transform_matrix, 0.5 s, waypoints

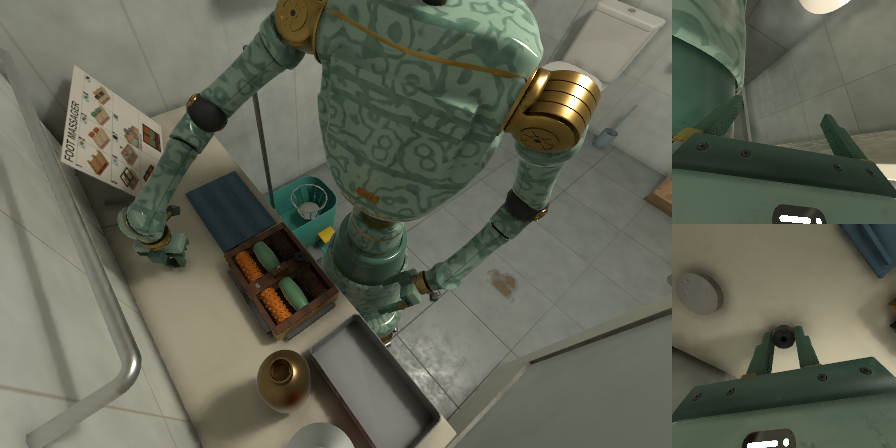R 473 -393 782, -1 -1 -100, -53 85 0, 29. L 175 135 635, 46 -61 -64, 89 29 36, 110. Base. Camera 618 162 1606, -50 -25 -83, -53 85 6
right matrix: -0.849 -0.529 -0.007 0.473 -0.529 0.849 -0.006 -0.393 0.009 -0.001 -1.000 0.782; gripper: 0.029
left matrix: 0.034 0.889 0.456 0.175 0.734 0.287 -0.615 0.135 -0.678 0.356 -0.643 0.635; gripper: 0.110
base: 0.000 0.000 0.000

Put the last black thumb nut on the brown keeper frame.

right matrix: -0.812 -0.583 -0.007 0.467 -0.583 0.812 -0.011 -0.374 0.012 -0.005 -1.000 0.871; gripper: 0.015
left matrix: 0.035 0.889 0.457 0.175 0.734 0.287 -0.615 0.135 -0.678 0.357 -0.643 0.635
